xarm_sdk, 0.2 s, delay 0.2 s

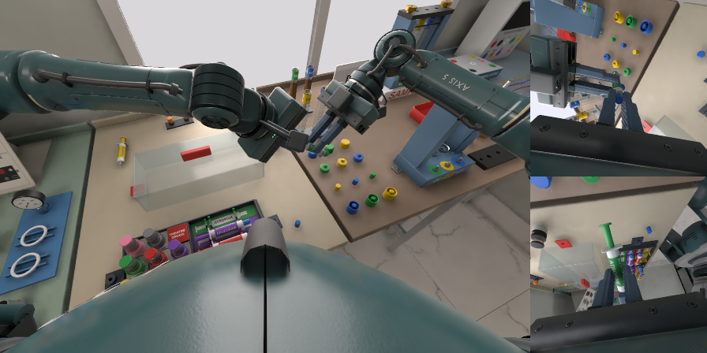R 443 -105 992, -34 60 -73, -87 -49 0, 16. L 421 -68 1016, 36 -61 -71, -36 61 -71, 11. Base. Head 0 52. Camera 105 0 1312, 62 0 -79, 0 -100 0
right.set_servo_cartesian([443.5, -105.3, 992.1, 179.9, 43.2, -60.7])
right.set_gripper_position(120)
left.set_servo_cartesian([421.0, -67.8, 1016.1, -135.0, 0.2, -149.2])
left.set_gripper_position(84)
base.move(0.0, 0.0, 0.0)
head.move(0.0, 52.0)

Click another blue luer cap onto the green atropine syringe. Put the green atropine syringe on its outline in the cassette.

right.set_servo_cartesian([441.7, -100.9, 995.9, 180.2, 44.5, -60.4])
right.set_gripper_position(0)
left.set_servo_cartesian([419.1, -63.8, 1018.1, -135.3, -0.3, -149.7])
left.set_gripper_position(3)
head.move(0.0, 51.8)
